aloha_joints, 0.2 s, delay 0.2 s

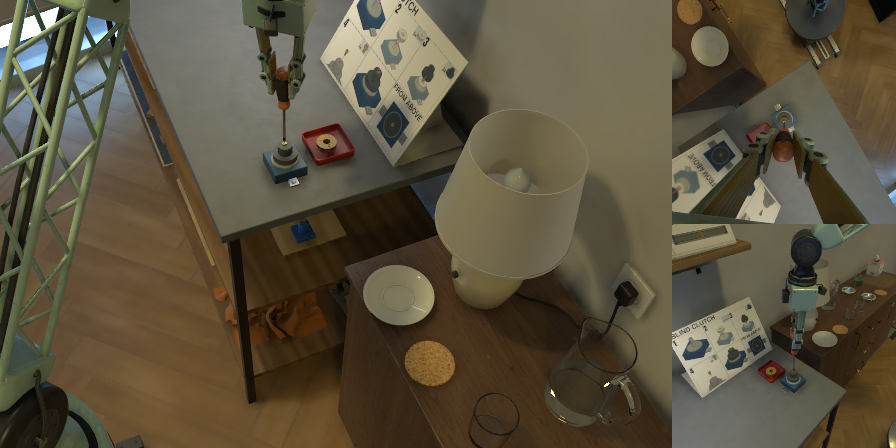R joints -42 35 91 0 51 -8, 645 561 258, 3 4 -100, -77 64 0, 32. Torso joints 147. Camera 251 -539 1266, 27 56 -78, 92 -39 4
[-0.737, 0.605, 1.588, 0.008, 0.896, -0.145, 0.18, 0.147]

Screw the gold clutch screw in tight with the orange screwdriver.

[-0.723, 0.613, 1.572, 0.045, 0.919, -0.796, 0.00, 0.147]
